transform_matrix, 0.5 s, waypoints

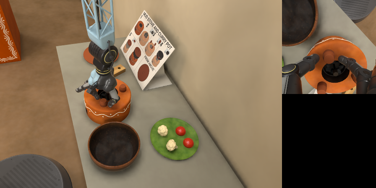R 477 -274 142, 0 4 -100, -7 100 4, 50, tips 0 -38 176, 30 122 159, 0 35 178, -30 122 159. Base. Camera -23 -756 923, 60 34 -73, 58 -81 9
matrix: -0.997 -0.075 -0.001 0.477 -0.075 0.997 0.037 -0.274 -0.002 0.036 -0.999 0.142; gripper: 0.050; thumb: 0.000 -0.038 0.176; index: 0.030 0.122 0.159; middle: 0.000 0.035 0.178; ring: -0.030 0.122 0.159
base: 0.000 0.000 0.000

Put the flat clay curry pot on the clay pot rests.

matrix: -0.997 -0.075 -0.002 0.476 -0.075 0.997 0.037 -0.273 -0.001 0.037 -0.999 0.167; index: 0.030 0.124 0.157; ring: -0.030 0.125 0.157
